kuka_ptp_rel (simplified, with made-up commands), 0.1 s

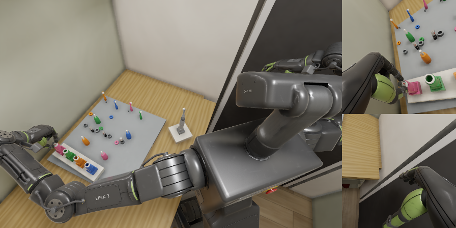R joints 68 105 -27 136 -70 78 -156, 285 -317 350, 0 0 -100, 96 29 0, 96, tips 15 -12 123, 21 106 124, 4 106 125, -13 107 122, -28 104 102. L joints 15 69 15 57 89 -86 -64, 391 639 135, 0 0 -100, -87 50 0, 6, tips 16 -31 124, 16 -58 126, 7 -45 62, -10 -43 56, -22 -41 51. Torso joints 420. Base. Camera -83 285 848, 54 -22 -81, -31 -95 5

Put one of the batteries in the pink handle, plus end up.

L: PTP_REL {A1 1.13, A2 0.71, A3 -0.47, A4 0.17, A5 0.33, A6 -1.14, A7 0.34}
L: GRIP(19.2)
L: SET_thumb({thumb_x 0.0, thumb_y 1.1, thumb_z -0.1})
L: SET_middle({middle_x 0.0, middle_y 1.0, middle_z 3.0})
L: SET_ring({ring_x 0.0, ring_y 1.0, ring_z 2.0})
